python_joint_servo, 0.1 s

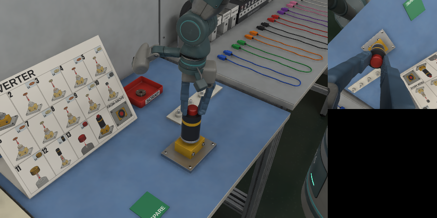R joints 7 38 117 2 23 65, 513 -53 168, 4 1 -100, 96 28 4, 28. Torso joints 337. Base. Camera 334 632 748, 26 -73 -64, -94 -34 1
arm.servo_j([0.117, 0.655, 2.049, 0.037, 0.398, 1.133])
arm.gripper.move(0.028)
torso.move(0.337)
base.move(0.000, 0.000, 0.000)

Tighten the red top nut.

arm.servo_j([0.120, 0.657, 2.045, 0.002, 0.398, 1.476])
arm.gripper.move(0.018)
